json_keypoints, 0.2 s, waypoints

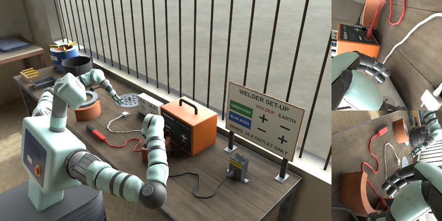R 442 -230 204, 42 0 -91, 0 100 0, 41, tips 13 13 104, 18 66 105, 3 66 105. L 607 319 126, 45 -2 -89, 4 100 0, 54, tips 13 -6 104, 18 -73 105, 3 -73 105. Base. Camera -208 -1095 1010, 56 65 -52, 75 -66 -3
{"right": {"points": [392.0, -230.9, 312.5, 442.6, -260.6, 203.6, 442.3, -199.9, 203.8], "thumb": [12.8, 12.8, 104.2], "index": [17.7, 66.3, 104.8], "middle": [3.5, 65.9, 105.3]}, "left": {"points": [553.3, 321.2, 233.1, 609.0, 356.1, 126.0, 605.8, 281.9, 126.0], "thumb": [12.5, -5.8, 104.0], "index": [18.0, -72.7, 105.2], "middle": [3.4, -72.6, 105.1]}, "base": [0.0, 0.0, 0.000]}

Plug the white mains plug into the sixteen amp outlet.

{"right": {"points": [391.6, -231.1, 312.5, 442.2, -260.9, 203.6, 441.9, -200.0, 203.8], "thumb": [12.9, 12.5, 104.1], "index": [17.6, 66.1, 104.8], "middle": [3.4, 65.3, 105.6]}, "left": {"points": [567.6, 319.9, 195.9, 623.0, 356.6, 89.1, 619.9, 281.5, 88.2], "thumb": [12.6, -5.3, 103.7], "middle": [2.7, -72.9, 105.3]}, "base": [0.0, 0.1, 0.000]}
